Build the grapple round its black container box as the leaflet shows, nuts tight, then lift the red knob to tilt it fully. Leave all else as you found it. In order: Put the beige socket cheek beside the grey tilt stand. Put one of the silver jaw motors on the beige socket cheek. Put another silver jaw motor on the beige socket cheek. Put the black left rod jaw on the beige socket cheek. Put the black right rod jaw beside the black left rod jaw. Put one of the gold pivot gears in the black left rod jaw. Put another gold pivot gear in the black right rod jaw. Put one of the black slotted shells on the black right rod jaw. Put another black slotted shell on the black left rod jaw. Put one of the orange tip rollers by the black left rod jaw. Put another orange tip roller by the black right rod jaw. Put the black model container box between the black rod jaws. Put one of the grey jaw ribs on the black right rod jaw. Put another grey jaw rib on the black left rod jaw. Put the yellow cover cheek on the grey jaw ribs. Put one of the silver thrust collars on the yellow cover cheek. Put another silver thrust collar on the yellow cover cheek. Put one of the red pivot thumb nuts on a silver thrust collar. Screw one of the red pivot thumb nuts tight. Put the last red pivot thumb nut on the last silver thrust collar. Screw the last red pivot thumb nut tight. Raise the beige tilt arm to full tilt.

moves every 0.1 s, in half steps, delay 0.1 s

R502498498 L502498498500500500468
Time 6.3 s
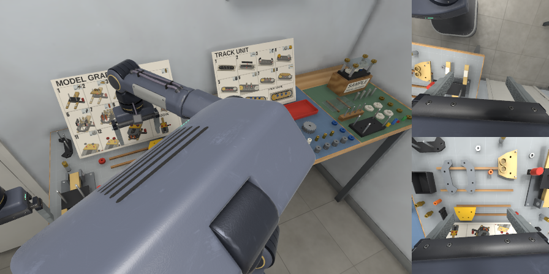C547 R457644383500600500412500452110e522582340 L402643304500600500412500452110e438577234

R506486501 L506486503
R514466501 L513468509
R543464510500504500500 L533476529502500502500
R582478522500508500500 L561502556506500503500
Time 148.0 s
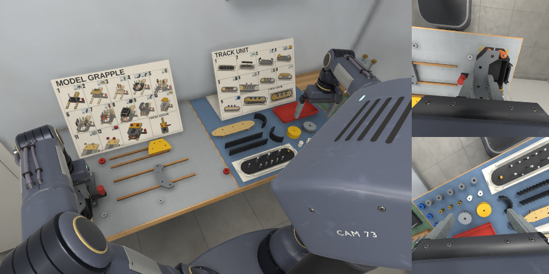C547 R612647418500600500400500494110e608579341 L421655333500600500409500459027e464578270

hold
hold
L502508498
L500518498
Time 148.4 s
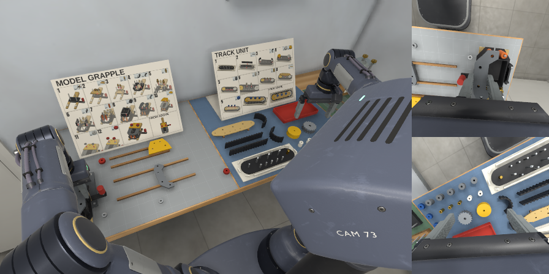C547 R612647418500600500400500494110e608579341 L421656333500600500409500459027e464578270

L500520498
L500514498
L500508498
hold
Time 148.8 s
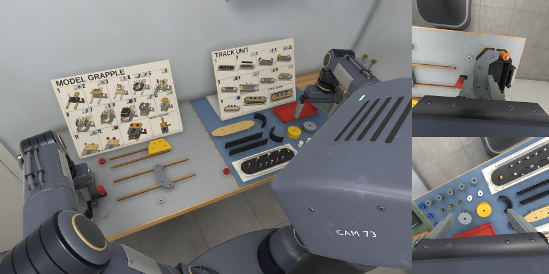C547 R612647418500600500400500494110e608579341 L421660333500600500409500459027e464579271

hold
hold
L500502500
L502504500500500500510
L500502500500500500507
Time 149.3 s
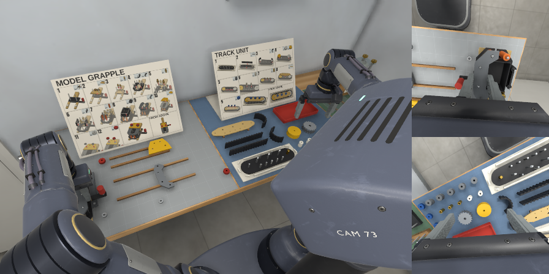C547 R612647418500600500400500494110e608579341 L421660333500600500409500459027e463579271

hold
hold
hold
hold
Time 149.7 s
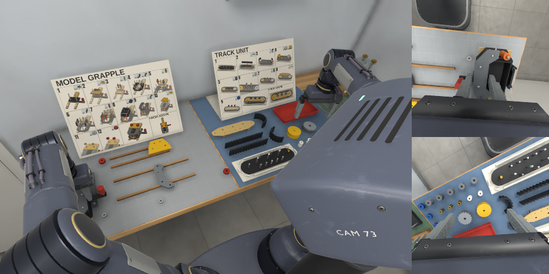C547 R612647418500600500400500494110e608579341 L420660333501600500409500459034e463579272

L502494496
L502476496
L504456500500500500508
L517446512
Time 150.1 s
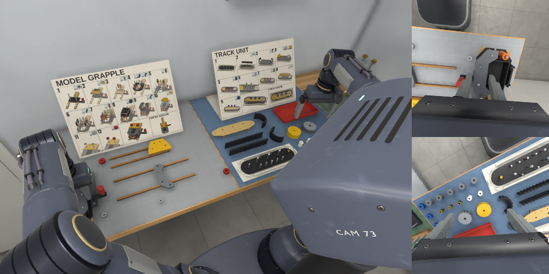C547 R612647418500600500400500494110e608579341 L421654333500600500409500459034e464578270

L534448523
L557482538500498500500
L577518552500496500500
L585538559
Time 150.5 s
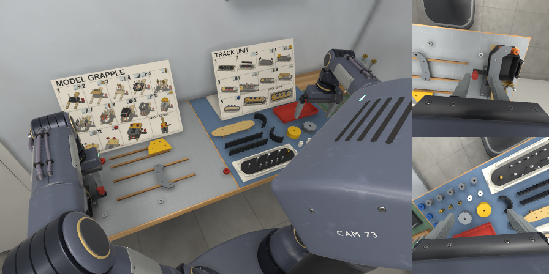C547 R612647418500600500400500494110e608579341 L433651341500600500409500458042e465578272

L585540559502498500500
L587540559502496500500
L587538559500496500500
L586540561
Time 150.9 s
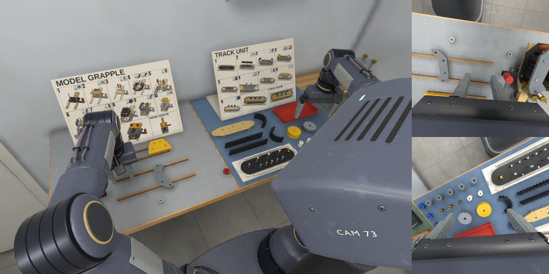C547 R612647418500600500400500494110e608579341 L454661357500600499410499456042e464579281

L585540559500498500500
L581540556502496498500
L571542549502496498500
L545544531
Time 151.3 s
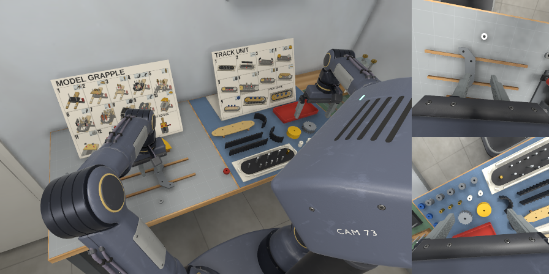C547 R612647418500600500400500494110e608579341 L469670368500600500411500454042e464582295

L519540512e493512527
L506524501
L500506498
hold
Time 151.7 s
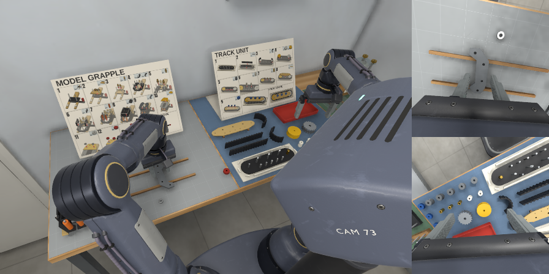C547 R612647418500600500400500494110e608579340 L472675370500600500411500453042e464583299

hold
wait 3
L498500496
hold
hold
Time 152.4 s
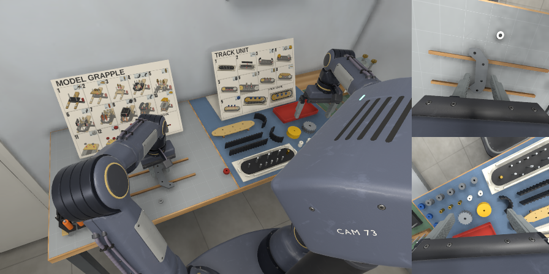C547 R612647418500600500400500494110e608579341 L471676369500600500411500453042e464583299

hold
L498512498
L496526498
L496528498
L498522498500500500460
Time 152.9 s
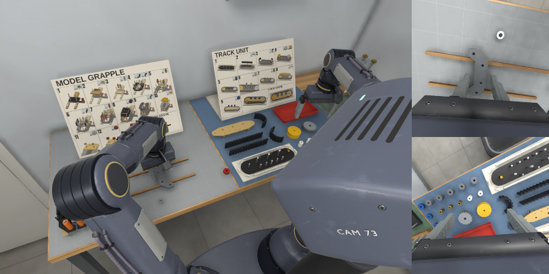C547 R612647418500600500400500494110e608579341 L471680369500600500412500453042e463584301

L500512498500500500460
L500504498500500500460
hold
hold
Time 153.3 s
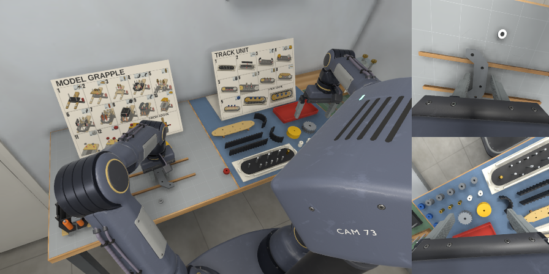C547 R612647418500600500400500494110e608579341 L471682369500600500412500453038e463585301

L500498498502500500469
hold
hold
L500494498
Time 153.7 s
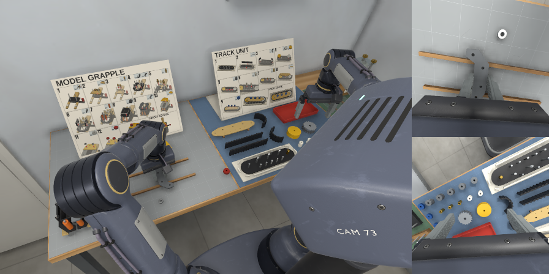C547 R612647418500600500400500494110e608579341 L471682369500600500412500453027e463584301

L494474495
L485452488
L457440470
L429438451498502500500
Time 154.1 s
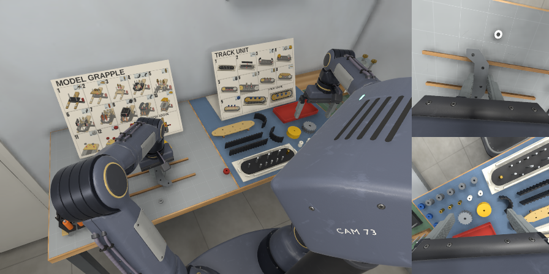C547 R612647418500600500400500494110e608579341 L467673366500600501411500453027e463582294

L412442439498504500500
L408446439
L408446437500502500500
L406446436500504500500
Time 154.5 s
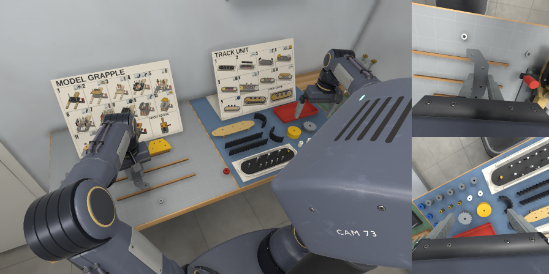C547 R612647418500600500400500494110e608579341 L449662355501600500411501455027e463579280

L406448436500504502500
L406448438
L404454436500502502500
L402464434500504500500
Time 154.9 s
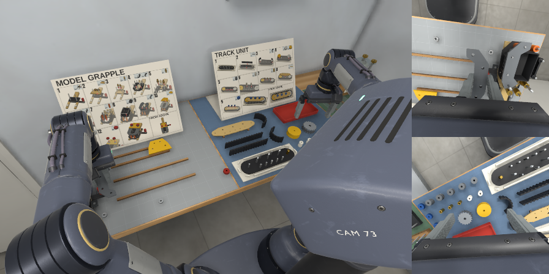C547 R612647418500600500400500494110e608579341 L429651341500600501410500457027e464579272

L400480432500504500500
L410496439500504502500
L438520456
L468534477
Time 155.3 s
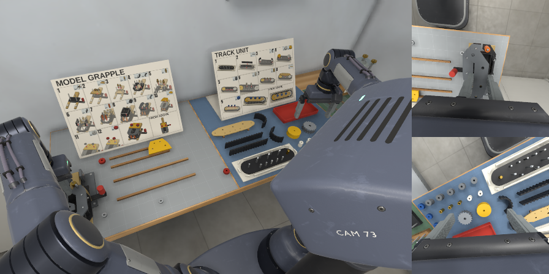C547 R612647418500600500400500494110e608579341 L407649327500600501408500460027e462579272

L489526491
L500508498500500500500
hold
hold
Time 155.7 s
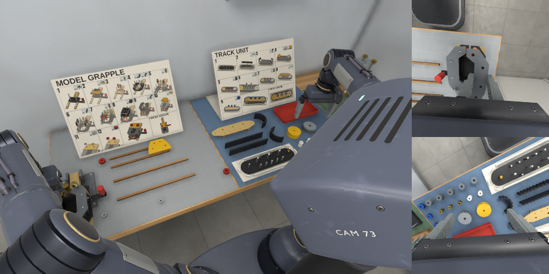C547 R612647418500600500400500494110e608579341 L406653326500600500408500460027e461580272

hold
hold
hold
L502498500
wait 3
L500502498
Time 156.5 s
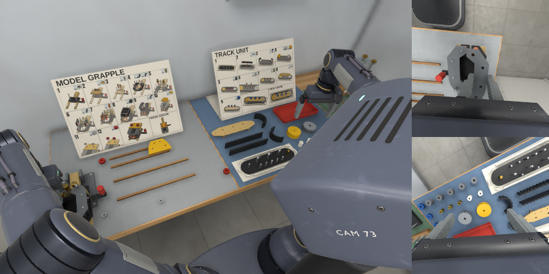C547 R612647418500600500400500494110e608579341 L406653326500600500408500460027e461580272

L500506496
L500510496
L502512498
hold
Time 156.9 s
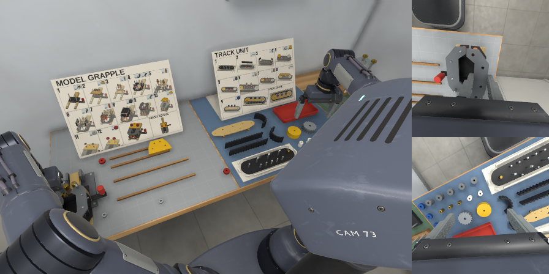C547 R612647418500600500400500494110e608579341 L406655326500600500408500460027e461580272

hold
hold
L500510498
L500520498
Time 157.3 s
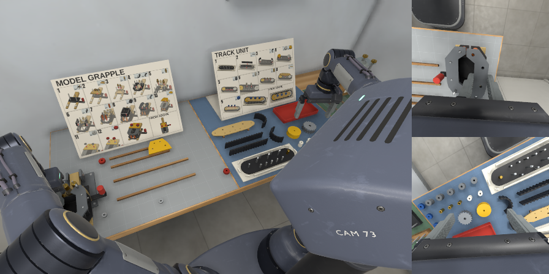C547 R612647418500600500400500494110e608579341 L406657326500600500408500460027e461580272

L502520498
L502514498
L502508498
hold
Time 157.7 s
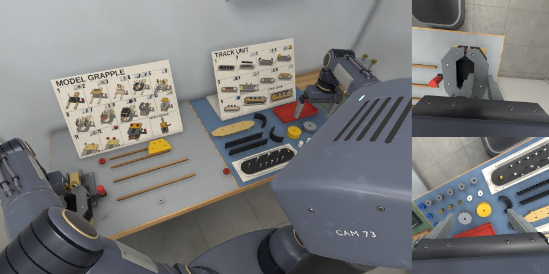C547 R612647418500600500400500494110e608579341 L406660326500600500408500460027e460580273

hold
L500500498
L500502498500500500510
L500502498500500500507
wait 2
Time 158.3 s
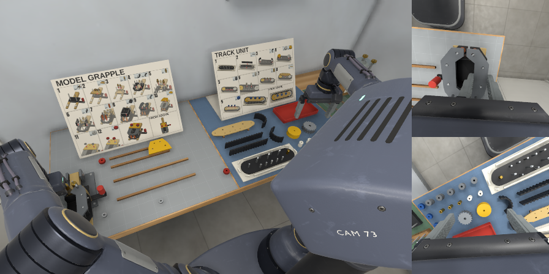C547 R612647418500600500400500494110e608579341 L406660326500600500408500460035e460580273

L500496498
L502472498
L504448502500502500538
L518438522500512500500
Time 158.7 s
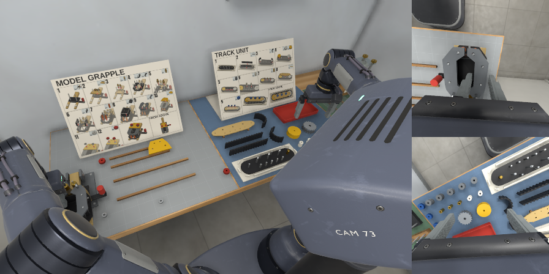C547 R612647418500600500400500494110e608579341 L406655326500600500408500461034e461580272

L535442548500526500500
L553466572500540500500
L567492589500552500500
L571510596500556500500
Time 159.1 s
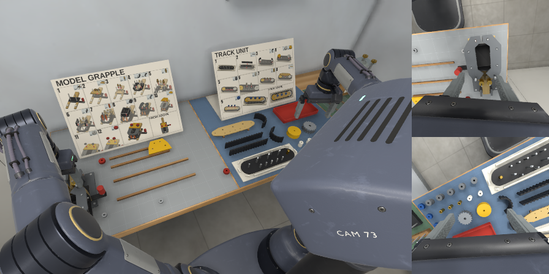C547 R612647418500600500400500494110e608579341 L419647344500600500400500494072e460580277

L573520596500554500500
L571528596500554500500
L571534596502554500500
L569536593502552500500
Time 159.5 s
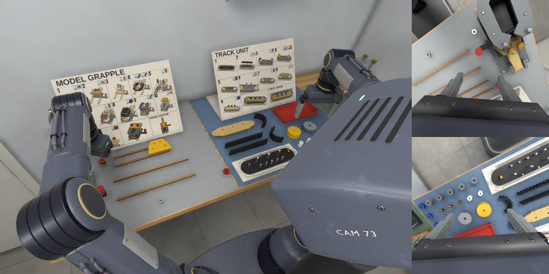C547 R612647418500600500400500494110e608579341 L433653363500600500405500530072e457584290

L571536594500554500500
L571536594500554500500
L571536594502554500500
L567534591502552500500
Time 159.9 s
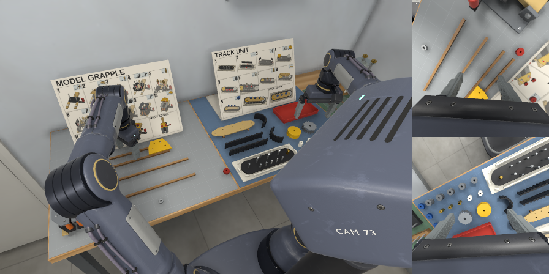C547 R612647418500600500400500494110e608579340 L450662387500600500429500570072e457590307

L569536593502554498500
L562534585502552500500
L553534572502546500500
L537540548502530500500
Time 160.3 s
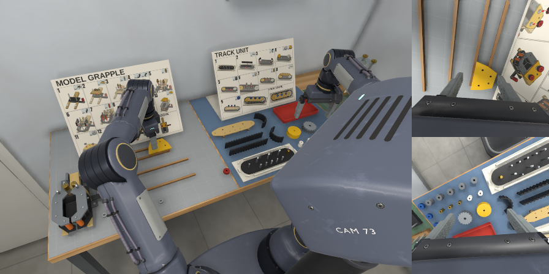C547 R612647418500600500400500494110e608579340 L463671405500600500459500591072e461601326

L518544522
L504528504
hold
L498498498
